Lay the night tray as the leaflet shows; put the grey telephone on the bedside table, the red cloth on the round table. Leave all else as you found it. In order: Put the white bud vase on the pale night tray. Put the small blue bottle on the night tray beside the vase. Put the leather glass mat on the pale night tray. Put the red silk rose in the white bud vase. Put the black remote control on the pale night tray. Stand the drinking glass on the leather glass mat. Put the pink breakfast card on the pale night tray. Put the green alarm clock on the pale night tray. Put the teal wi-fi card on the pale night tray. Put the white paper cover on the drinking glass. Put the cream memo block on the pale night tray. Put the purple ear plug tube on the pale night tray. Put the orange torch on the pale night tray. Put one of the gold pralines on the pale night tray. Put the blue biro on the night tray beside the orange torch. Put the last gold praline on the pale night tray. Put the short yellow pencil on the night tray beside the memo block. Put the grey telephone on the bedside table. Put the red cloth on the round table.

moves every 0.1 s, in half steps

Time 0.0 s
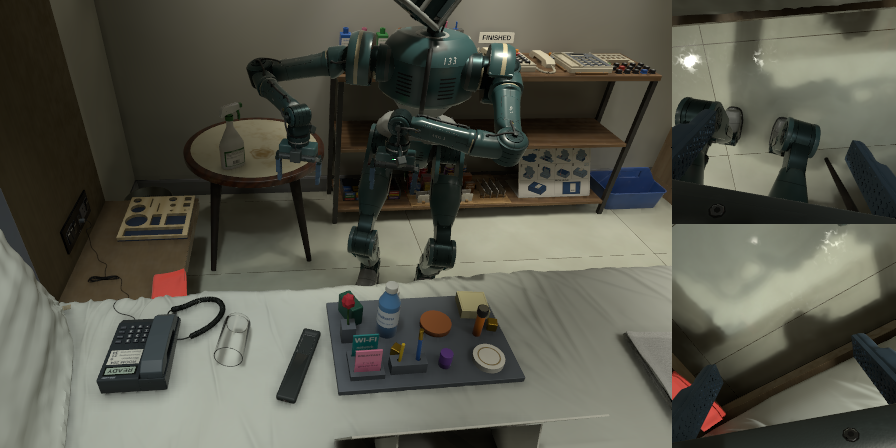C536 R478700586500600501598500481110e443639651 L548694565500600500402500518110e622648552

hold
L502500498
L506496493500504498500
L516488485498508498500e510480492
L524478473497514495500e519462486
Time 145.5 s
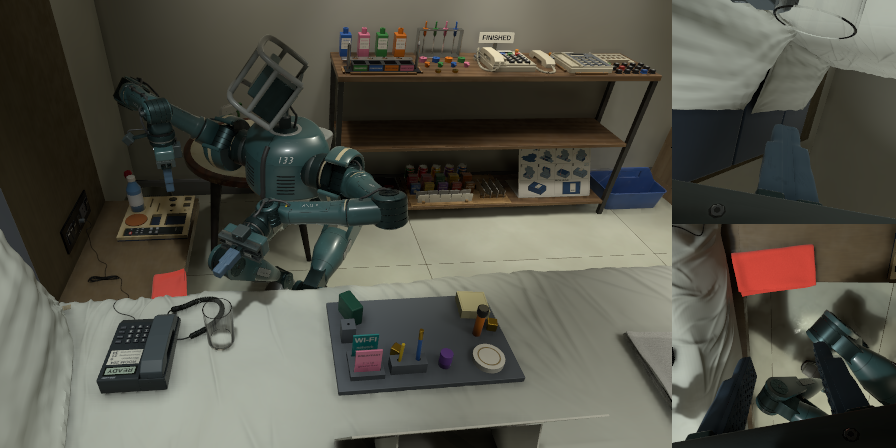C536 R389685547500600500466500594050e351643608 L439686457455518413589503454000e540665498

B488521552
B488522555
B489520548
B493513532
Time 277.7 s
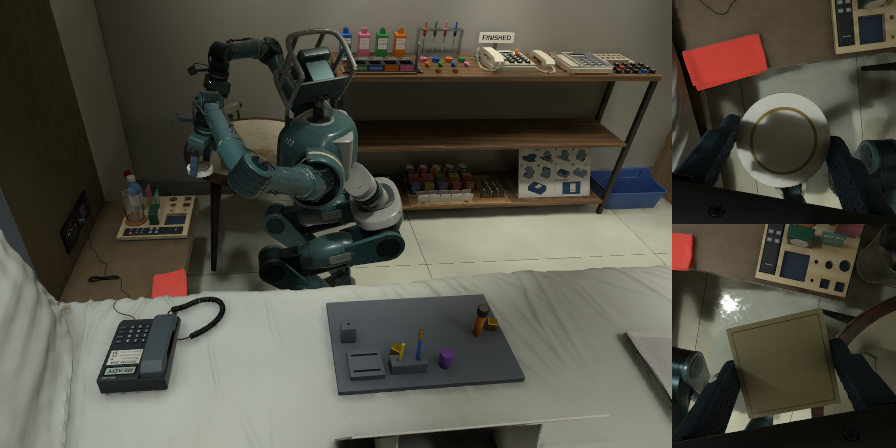C536 R398679653478597487448500585074e441643726 L404684572475597506523500597073e453650506

B502499485
B502499483
B502499483
B502500483
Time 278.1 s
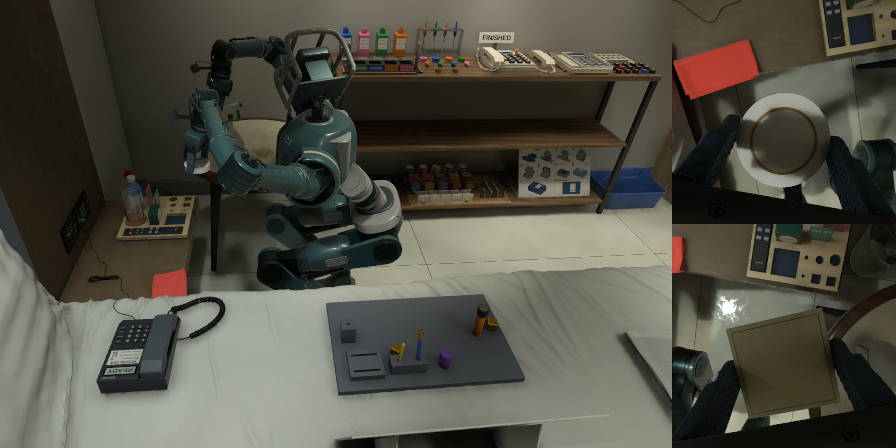C536 R399679658477597488452500588074e445643729 L400684578475597507528500596073e447650508

B502500484
B502500484
B501499485
B501499487
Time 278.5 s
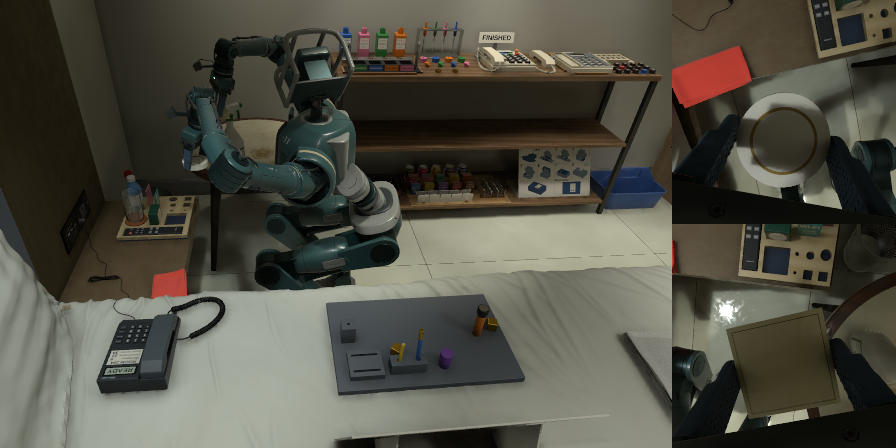C536 R400679663477597489456500590074e450643732 L398684582476597508532500595073e441650511

B501500489
B501500491
B501500493
hold
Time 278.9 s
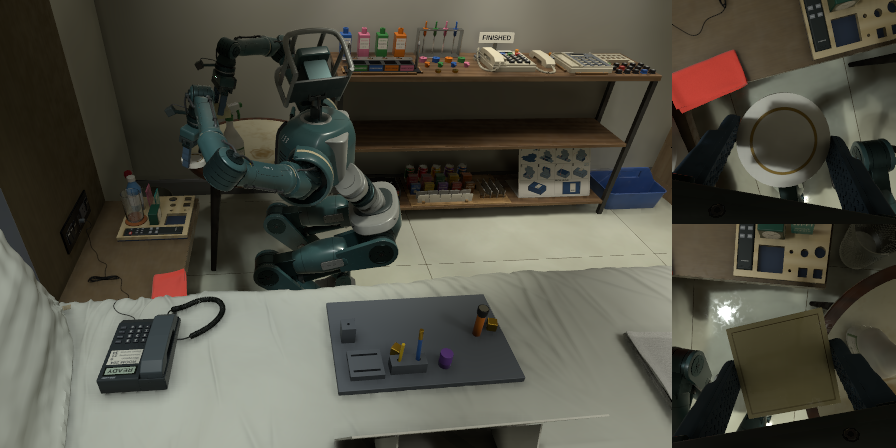C536 R401679665477597489459500591074e452643733 L397684585476597509535500594073e437650513

B500500498
B500500498
B501500496
B501500493
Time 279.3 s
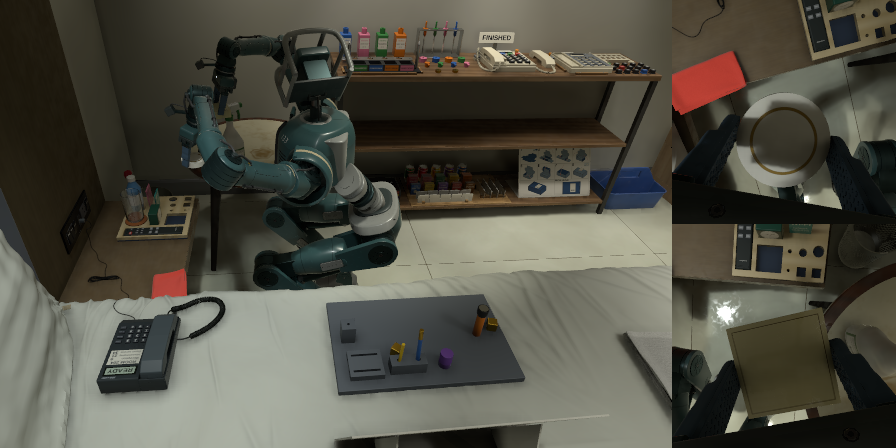C536 R401679666476597490459500591074e453643734 L396684586476597509536500593073e436650513

B501500490
B501499488
B502499486
B502499485
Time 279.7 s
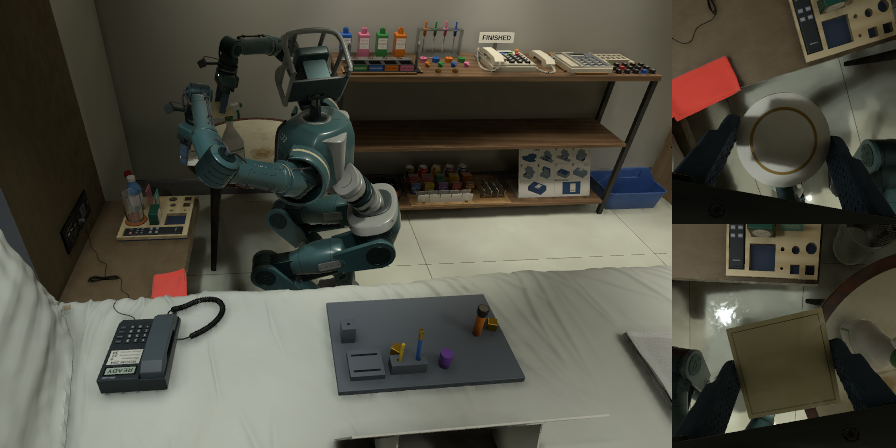C536 R402679670476597490463500593074e456643735 L394684590476597510540500592073e432650515

B502500484
B501500483
B502500483
B502499483
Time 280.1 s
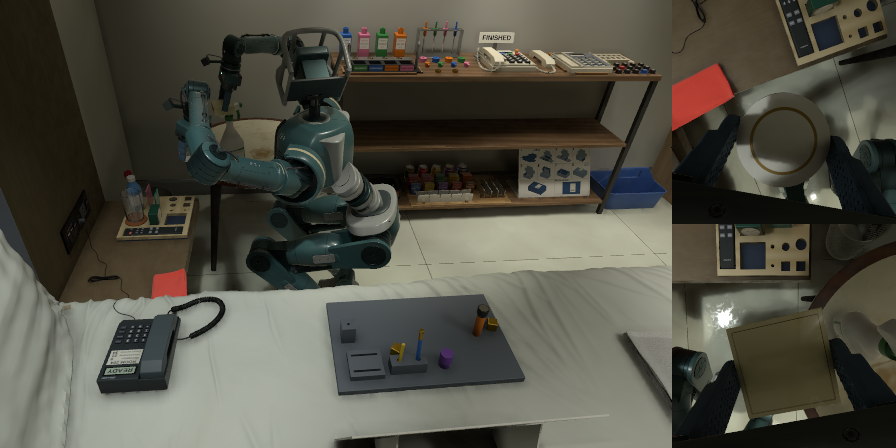C536 R404679674476597491467500594074e461643737 L392684595477597511544500590073e426650519

B502499484
B501499485
B501500487
B501500489
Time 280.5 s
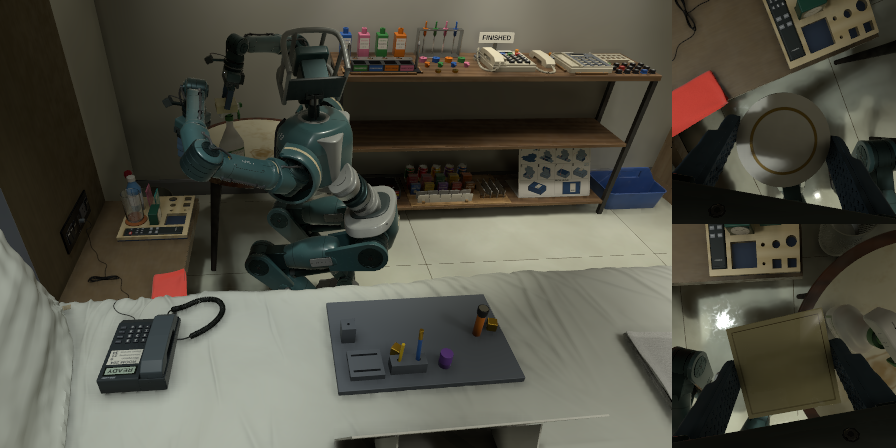C536 R406679679475597493472500596074e466643739 L390684600477597512548500588073e421650523

B501500491
B501500493
B501500496
B500500498
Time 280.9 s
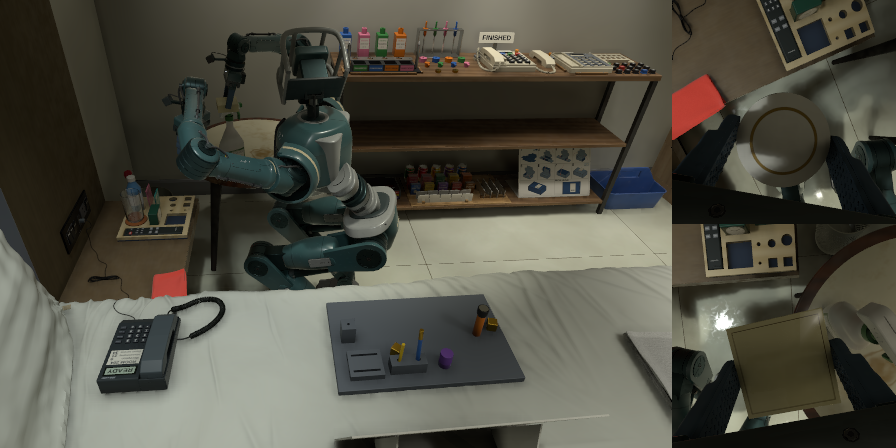C536 R407679681475597493473500596074e468643740 L390684602477597513549500587073e418650524

B500500498
B501500496
B501499493
B501499490
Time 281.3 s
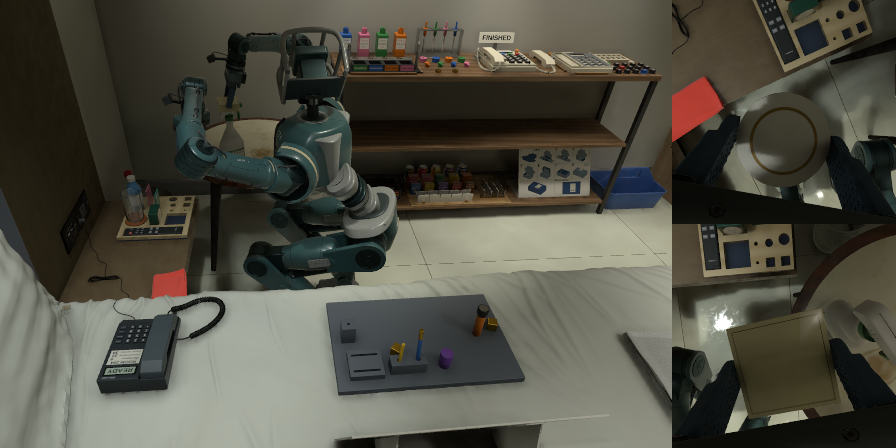C536 R407679682475597494475500597074e469643740 L389684604478597513551500586073e417650525

B501500488
B502500486
B502500484
B502499483
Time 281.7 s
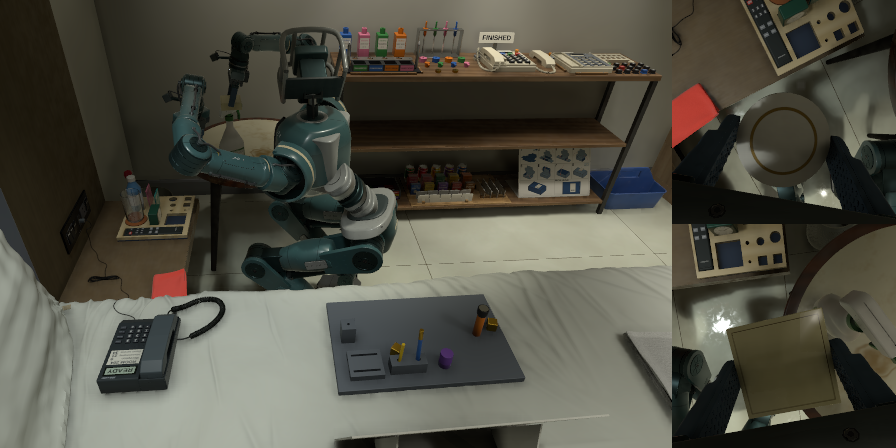C536 R409679686475597495479500598074e473643741 L388684609478597514554500584073e413650529

B502499483
B502499484
B501500484
B501500485
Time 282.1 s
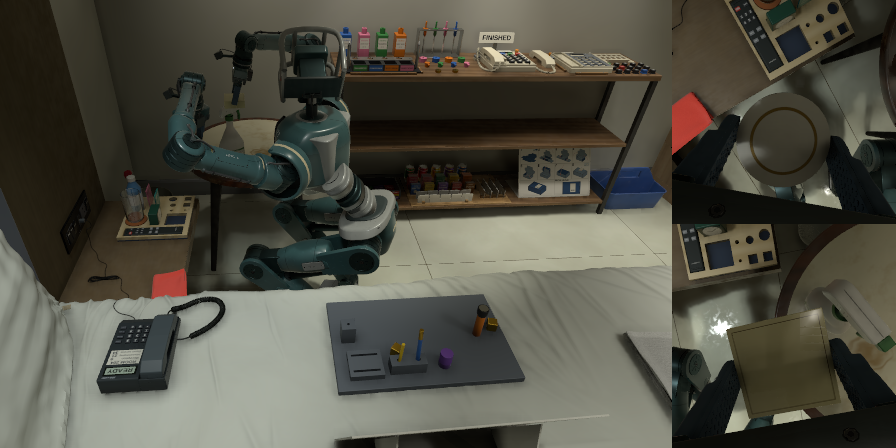C536 R412679691475597496484500599074e479643743 L387684614479597515558500581073e407650533

B501500487
B502499489
B501499491
B501500494
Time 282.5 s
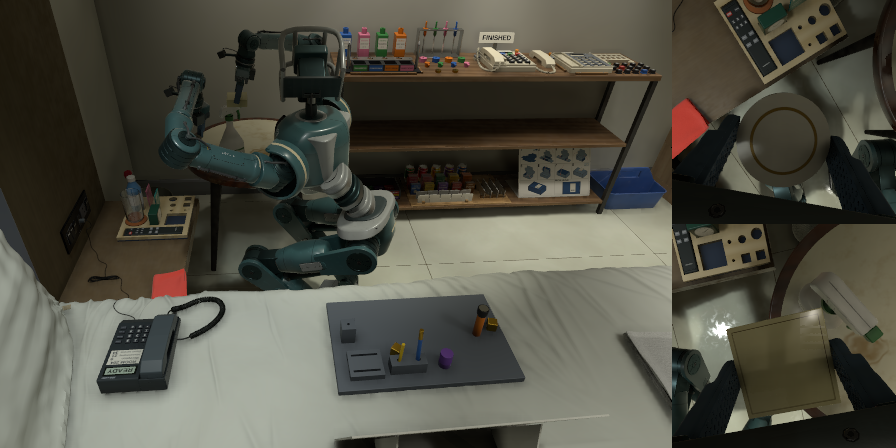C536 R414679694474597497487500599074e483643743 L386684618479597516561500579073e404650537

B500500497
hold
hold
hold
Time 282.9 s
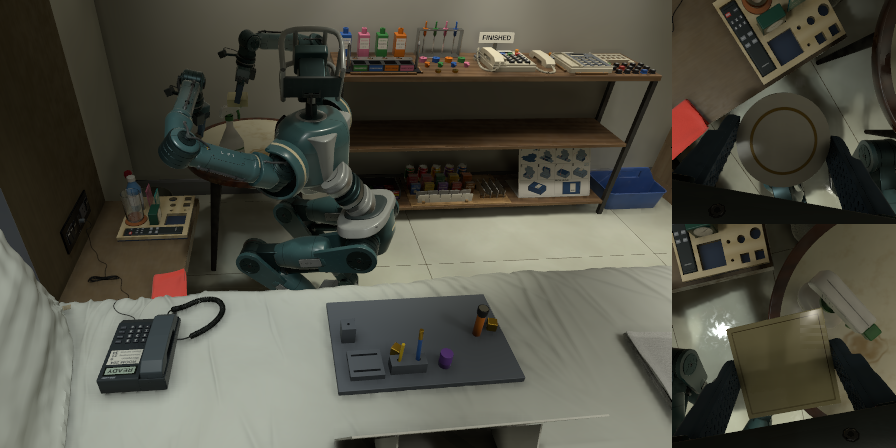C536 R414679694474597497487500599074e483643744 L386684618479597516561500579073e403650537

L489508502500498500500
L474518505500494500500
L456534507500490500500
L439544509500486500500
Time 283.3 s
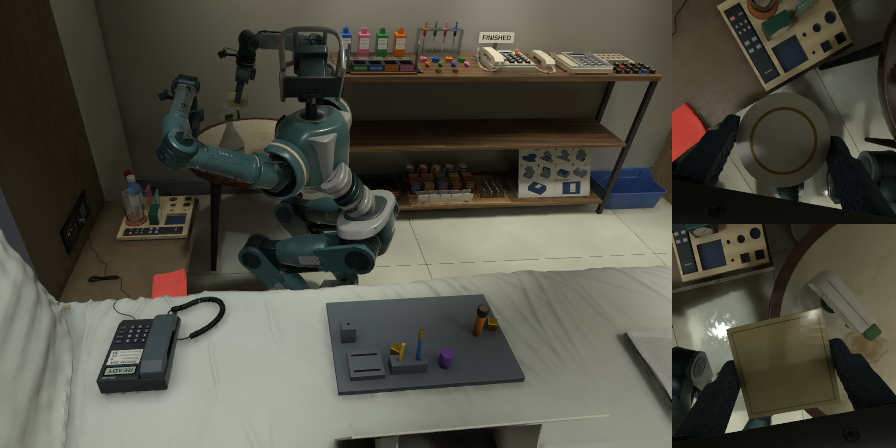C536 R414679694474597497487500599074e483643744 L379689619479597514557500582073e402651538

L424554510500484500500
L417558513502482500500e479520522
L415562512502480500500e478518526
L415562512500480500500
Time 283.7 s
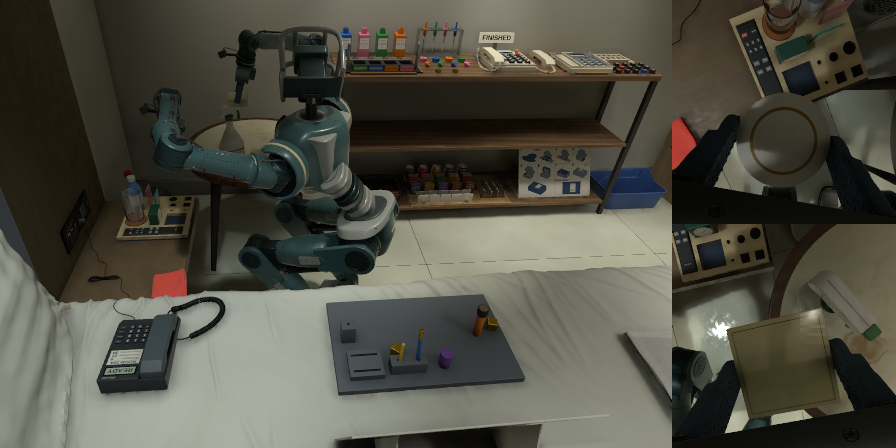C536 R414679694474597497487500599074e483643743 L361702621478597512545500589073e397656543

L415562512500482502500
L415562514500482502500
L415560514502480500500
L415560514502480500500e478526546
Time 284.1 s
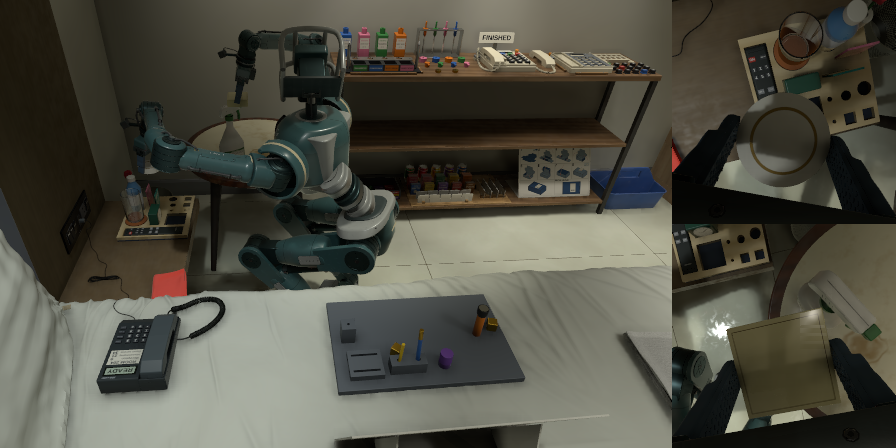C536 R414679694474597497487500599074e483643744 L343715624476597508532500595073e391662551

L413560512500482502500e478526553
L415560514500482502500e477534556
L421558513502482502500e479534557
L430550511502484502500
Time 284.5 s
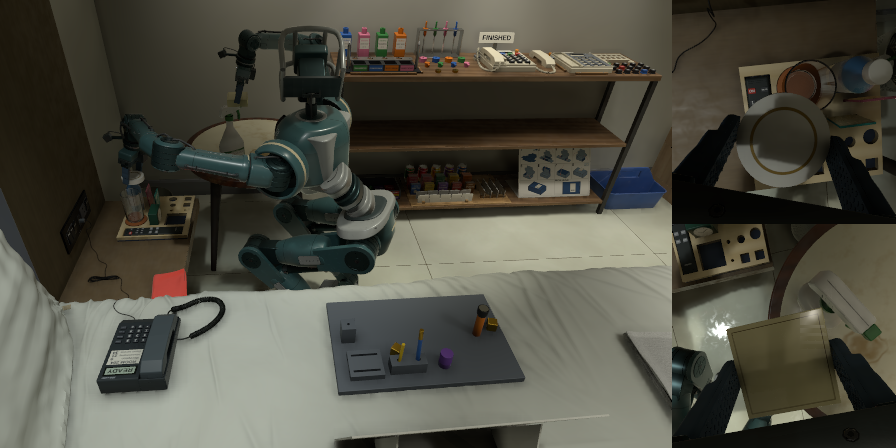C536 R414679694474597497487500599074e483643744 L326728626475597505519500598073e386669563

L447536509502488500500
L464522506502492500500
L483510504
L496502501
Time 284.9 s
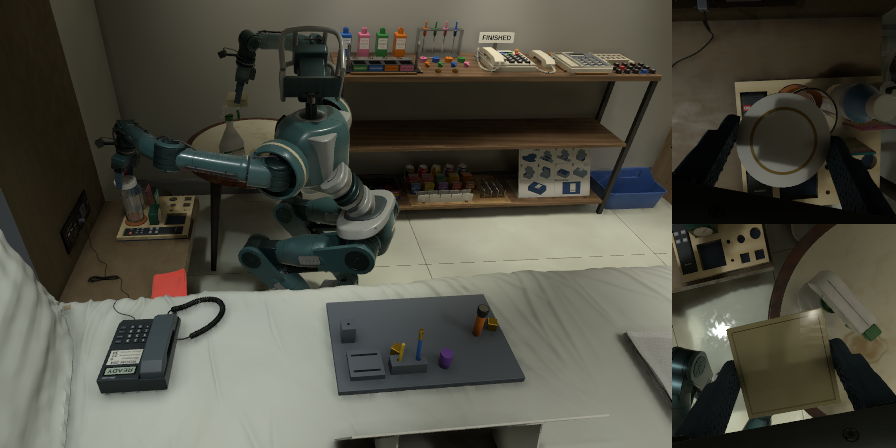C536 R414679694474597497487500599074e483643744 L320733627475597504515499599073e384673570

hold
hold
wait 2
L496506507
L494514517
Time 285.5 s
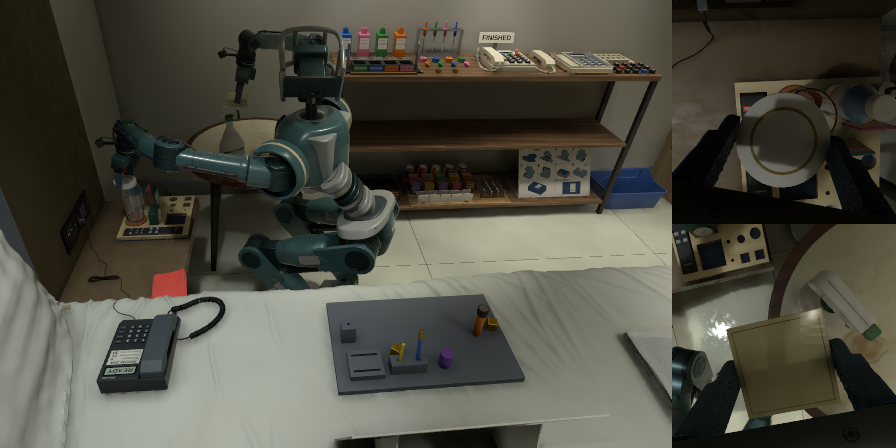C536 R414679694474597497487500599074e483643744 L319733627474597504515499599073e384673570

L492524527
L491530533
L491536533
L492536527
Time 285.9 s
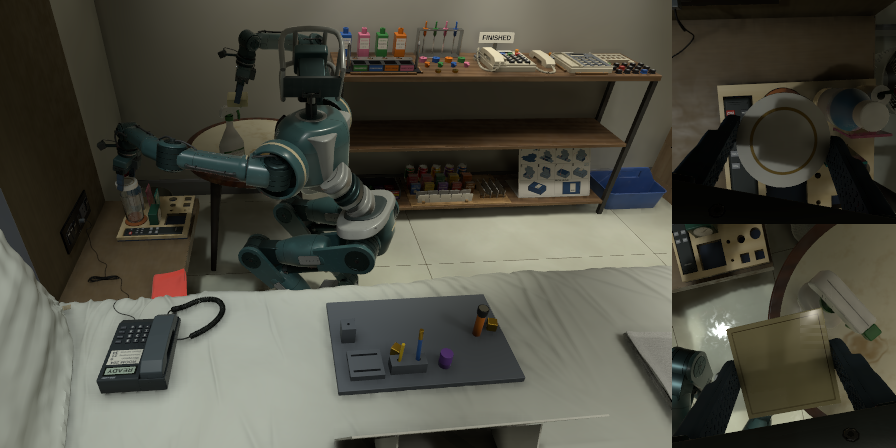C536 R414679694474597497487500599074e483643744 L318739634475597504515500599073e384678578

L495534515
L499532506
L500526502
L500518500
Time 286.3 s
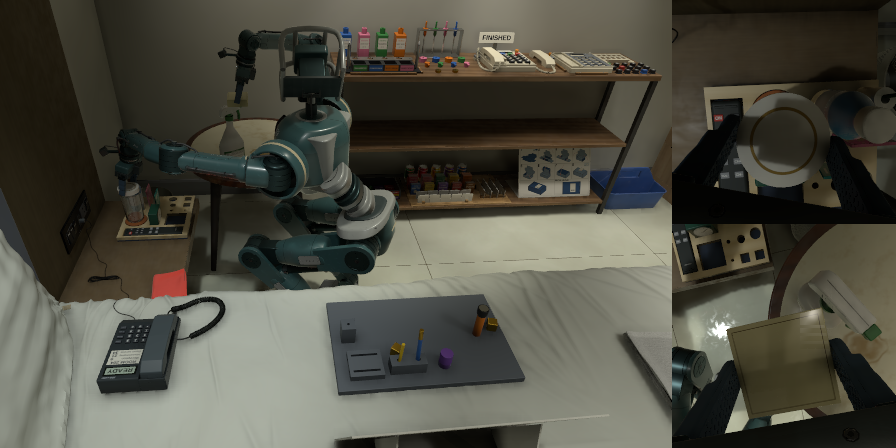C536 R414679694474597497487500599074e483643744 L317746636475597504515499599073e384682581

hold
hold
hold
L502500500
L502502500
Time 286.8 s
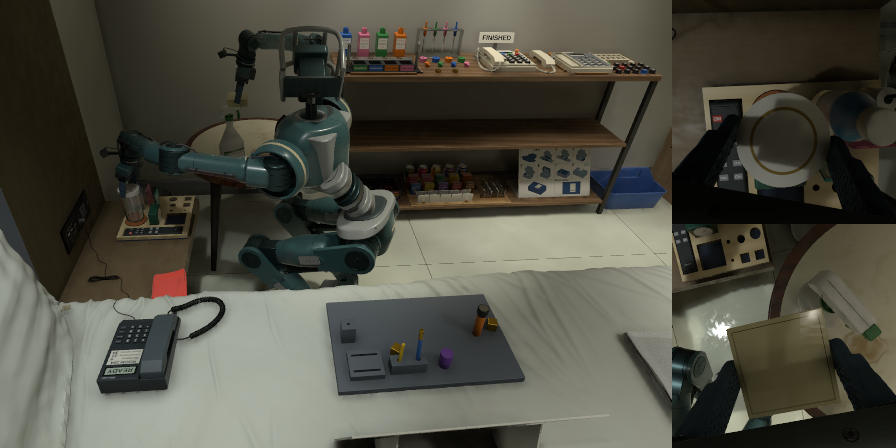C536 R414679694474597497487500599074e483643744 L317747636475597504515499599073e384682581

L502506500
L500512498
L500516500
L500516500
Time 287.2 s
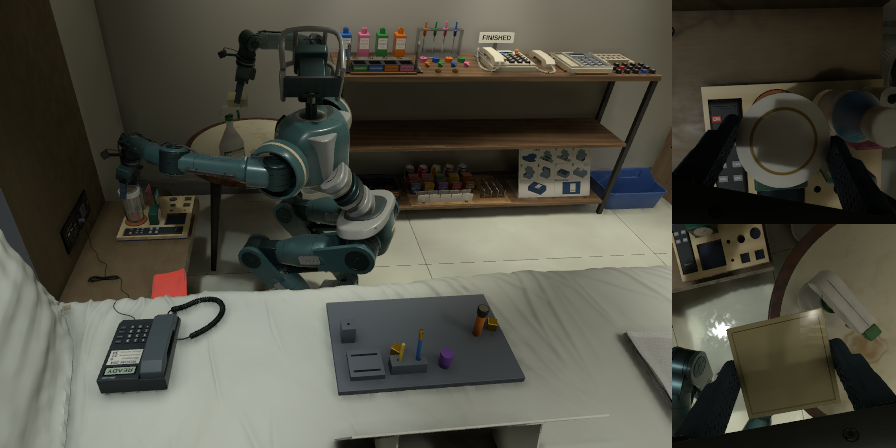C536 R414679694474597497487500599074e483643744 L317748636474597504515500599073e384683581

L500514500e498500508
L500512500
hold
hold
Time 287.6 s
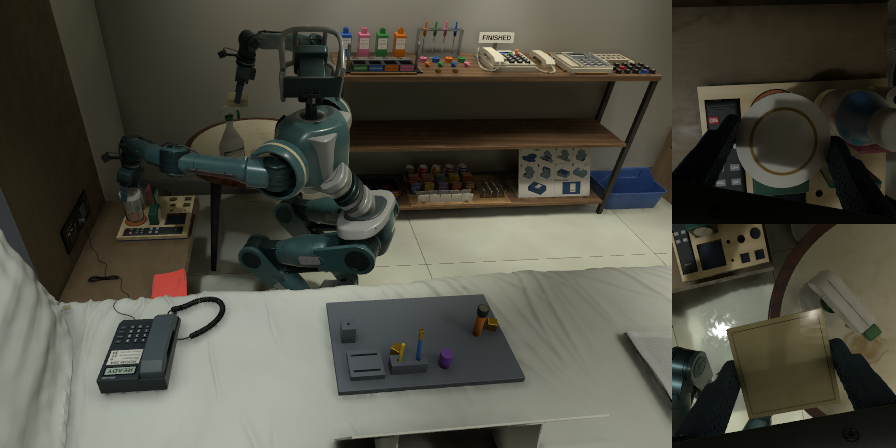C536 R414679694474597497487500599074e483643744 L317751636474597504515500599073e384684582

hold
L500500500500500500508
hold
hold
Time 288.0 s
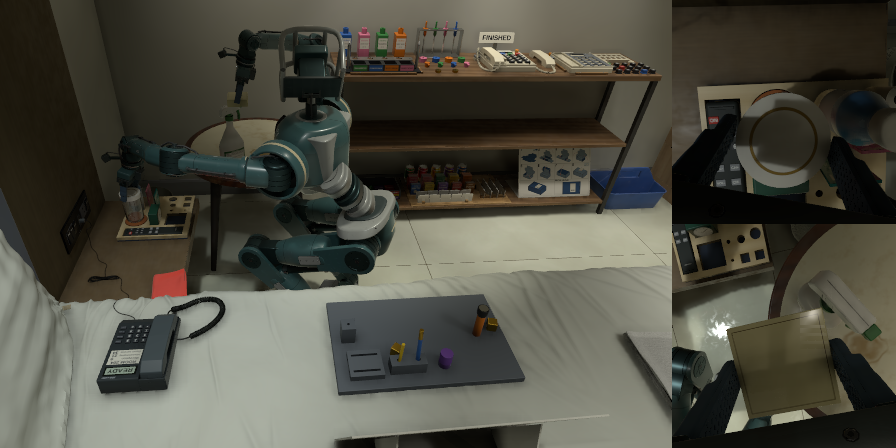C536 R414679694474597497487500599074e483643744 L317751636474597504515500599077e384684582

hold
hold
L500496500
L500490500
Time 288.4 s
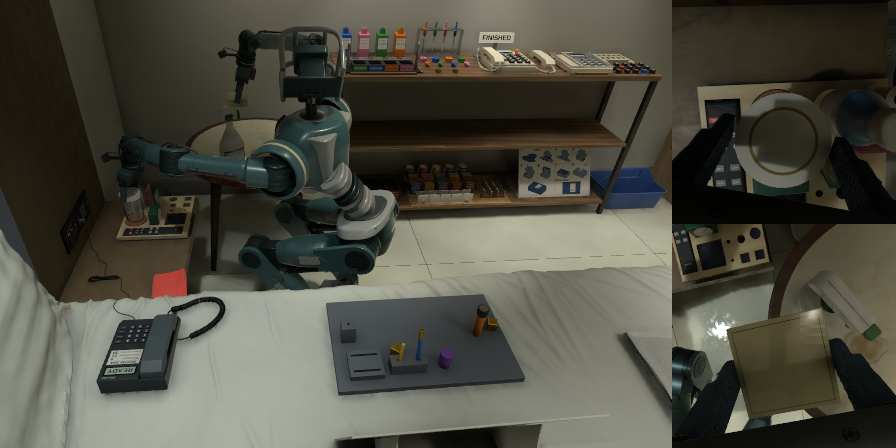C536 R414679694474597497487500599074e483643744 L317751636474597504515500599081e384684582

L504478499
L511466494500504502500
L525450489500512502500
L540438484502518502500
